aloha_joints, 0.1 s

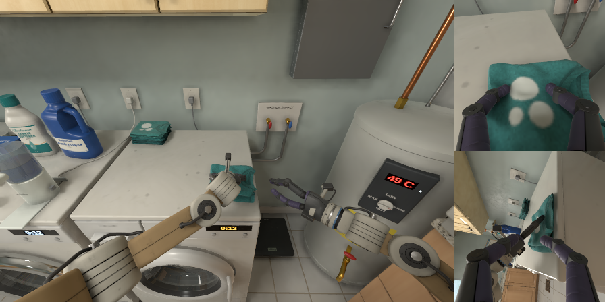R joints 10 41 -21 110 -21 -3 -152, 491 -175 76, 73 68 -11, 9 -25 -96, 34, tips 0 -25 146, 0 25 147. L joints 51 -12 -61 57 16 -59 132, 613 -38 18, 81 -10 -57, -12 -99 -1, 55, tips 0 33 146, 0 -38 147. Torso joints 457. Base. Head -3 36. Camera 111 -9 493, 81 -4 -58, -5 -100 0
[0.891, -0.216, -1.067, 1.000, 0.283, -1.037, 2.310, 0.44, 0.000, 0.033, 0.146, 0.000, -0.038, 0.147, 0.177, 0.709, -0.372, 1.923, -0.362, -0.048, -2.652, 0.27, 0.000, -0.025, 0.146, 0.000, 0.025, 0.147, 0.457, 0.000, 0.000, 0.000, -0.050, 0.621]

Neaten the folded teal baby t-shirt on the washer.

[0.884, -0.208, -1.057, 1.003, 0.274, -1.030, 2.311, 0.42, 0.000, 0.035, 0.146, 0.000, -0.035, 0.147, 0.184, 0.702, -0.378, 1.925, -0.364, -0.059, -2.654, 0.27, 0.000, -0.025, 0.146, 0.000, 0.024, 0.147, 0.457, -0.003, -0.018, -0.016, -0.050, 0.621]
